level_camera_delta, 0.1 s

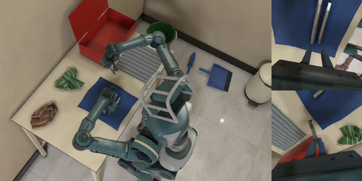R -59 1588 1015, -10 98 15, -80 1 -59, 11. L -57 1680 752, -3 100 -1, 87 2 -50, 31. Base. Camera 1758, 6 88 47, 100 -7 0

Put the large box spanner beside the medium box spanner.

R500500500500500500489 L492490465505501496500 B500500500
